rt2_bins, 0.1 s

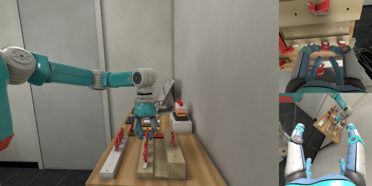R 447 -91 314, -22 88 -43, 98 19 -11, 126, tips 0 -73 123, 72 0 123, 0 72 123, -72 0 123. L 420 434 106, 0 -1 -100, 77 -64 0, 32, tips 0 23 123, 22 0 123, 0 -23 123, -22 0 123. Camera 543 -60 340, -27 95 -14, 96 27 -5

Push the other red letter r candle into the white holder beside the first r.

0 128 128 128 128 128 128 0 128 128 128 128 128 128 128 128 128 128 128 128 127 128 122 128 128 128 205 128 126 128 125 128 127 128 130 127 130 128 127
